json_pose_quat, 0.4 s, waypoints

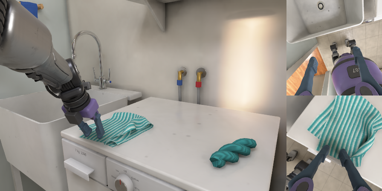R 463 -347 25, 45 13 -88, 29 -96 0, 29. L 375 93 252, 0 0 -100, 0 -100 0, 100. Camera 107 -800 273, 78 58 -24, 59 -81 -2
{"right": {"position": [0.463, -0.347, 0.025], "rotation": [0.034, -0.960, -0.140, -0.240], "gripper": 0.029}, "left": {"position": [0.375, 0.093, 0.252], "rotation": [0.000, -1.000, 0.000, 0.000], "gripper": 0.100}}

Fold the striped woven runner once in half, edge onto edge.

{"right": {"position": [0.464, -0.341, 0.022], "rotation": [0.005, -0.967, -0.070, -0.244], "gripper": 0.045}}
